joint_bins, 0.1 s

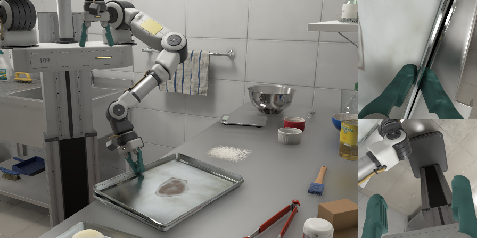R joints -28 7 8 118 -1 55 37, 340 20 1322, 0 0 -100, 0 -100 0, 72. L joints 38 110 50 99 28 -67 -154, 443 107 936, 45 20 -87, -80 -36 -49, 2. Torso joints 952. Camera 1507 -266 1406, -87 42 -26, 43 90 0

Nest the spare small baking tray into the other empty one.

128 128 128 128 128 128 128 255 125 126 127 127 130 130 130 1 128
